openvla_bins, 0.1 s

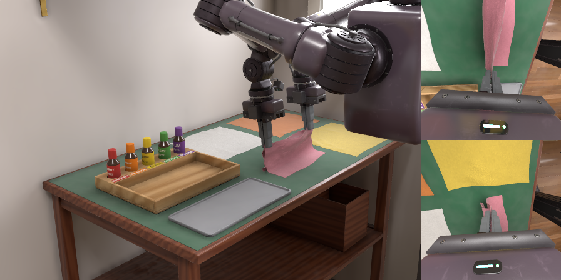R 296 -44 1680, 13 96 23, 71 7 -71, 2. L 156 8 1540, 13 97 23, 70 7 -71, 2. Base. Camera 598, -3 -94 -33

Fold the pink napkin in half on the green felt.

125 132 134 125 129 126 0 125 131 133 125 127 125 0 128 128 128
